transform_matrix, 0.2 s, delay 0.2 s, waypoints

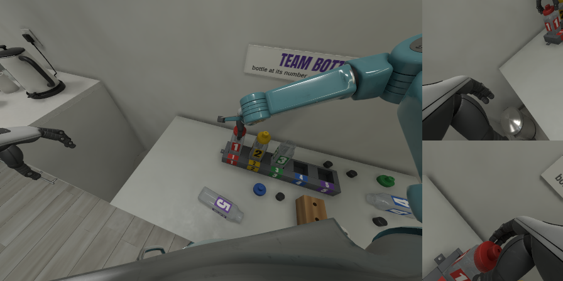R 494 -199 193, 0 0 -100, 93 -37 0, 64, tips 15 7 125, 22 86 125, 5 86 125. L 397 373 293, 0 0 -100, -90 43 0, 85, tips 15 3 124, 21 -97 125, 4 -97 125. Base. Camera 127 -13 622, 61 -11 -78, -18 -98 0
right matrix: 0.366 0.931 -0.001 0.494 0.931 -0.366 -0.001 -0.199 -0.001 0.000 -1.000 0.193; gripper: 0.064; thumb: 0.015 0.007 0.125; index: 0.022 0.086 0.125; middle: 0.005 0.086 0.125
left matrix: -0.430 -0.903 0.001 0.397 -0.903 0.430 -0.004 0.373 0.003 -0.003 -1.000 0.293; gripper: 0.085; thumb: 0.015 0.003 0.124; index: 0.021 -0.097 0.125; middle: 0.004 -0.097 0.125
base: 0.000 0.000 0.000

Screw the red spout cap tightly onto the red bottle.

right matrix: -0.391 0.921 0.000 0.493 0.921 0.391 0.002 -0.198 0.002 0.001 -1.000 0.192; index: 0.022 0.087 0.125
left matrix: -0.430 -0.903 0.001 0.398 -0.903 0.430 -0.003 0.374 0.002 -0.002 -1.000 0.293; thumb: 0.015 0.003 0.125
